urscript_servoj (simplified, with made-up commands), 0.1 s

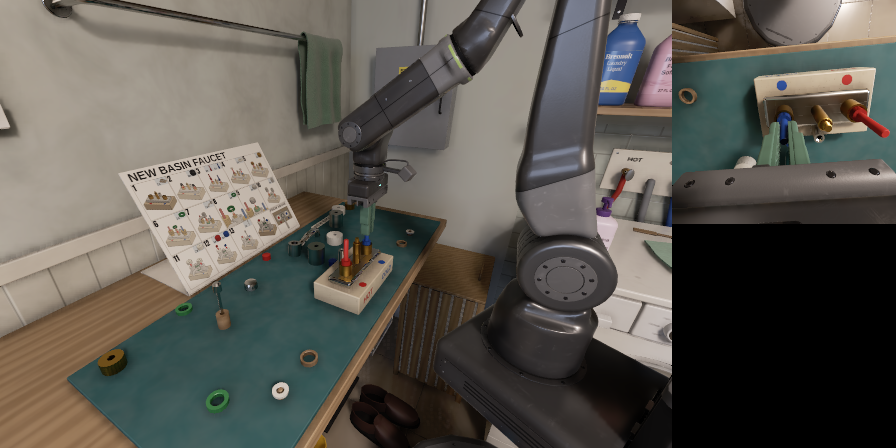R joints -28 19 107 0 54 2, 405 108 133, 0 0 -100, -44 90 0, 9. Torso joints 485. Base. Camera -89 521 441, 76 -50 -42, -55 -83 0
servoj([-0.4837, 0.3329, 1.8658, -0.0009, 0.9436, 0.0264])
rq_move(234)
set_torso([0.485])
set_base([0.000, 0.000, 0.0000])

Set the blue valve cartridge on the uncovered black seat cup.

servoj([-0.4823, 0.3341, 1.8673, -0.0009, 0.9413, 0.0251])
rq_move(200)
